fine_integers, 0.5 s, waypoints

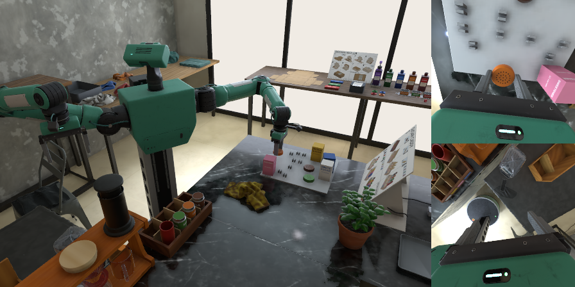R 383 -427 356, 0 0 -100, 0 -100 0, 110. L 364 514 63, 0 -1 -100, 50 -87 1, 51. Base. Camera 1383 -400 863, -77 41 -49, 49 87 -3
38324,-42725,35587,31414,4,-28,11000,36427,51394,6320,30287,8025,-10,5101,0,0,0

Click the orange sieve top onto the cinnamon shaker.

38389,-42757,35560,31418,8,-17,11000,39356,42009,13117,30785,6183,51,4124,-8,27,5
